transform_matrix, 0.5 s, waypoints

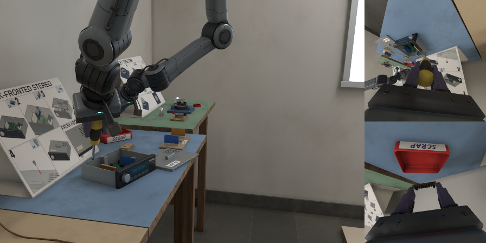R 403 -342 931, 56 -47 -68, 58 81 -9, 55. L 318 272 1027, 22 -66 -71, 92 39 -8, 30. Base. Camera 89 1158 1262, 2 -97 -23, -100 -3 1
right matrix: -0.592 0.579 0.560 0.403 0.346 0.811 -0.472 -0.342 -0.727 -0.085 -0.681 0.931; gripper: 0.055
left matrix: -0.334 0.916 0.224 0.318 0.635 0.394 -0.664 0.272 -0.696 -0.079 -0.713 1.027; gripper: 0.030
base: 0.000 0.000 0.000

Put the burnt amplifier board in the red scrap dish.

right matrix: -0.496 0.678 0.542 0.406 0.453 0.735 -0.505 -0.351 -0.741 -0.005 -0.672 0.888; gripper: 0.045
left matrix: -0.333 0.916 0.224 0.318 0.634 0.393 -0.666 0.272 -0.698 -0.080 -0.712 1.027; gripper: 0.000
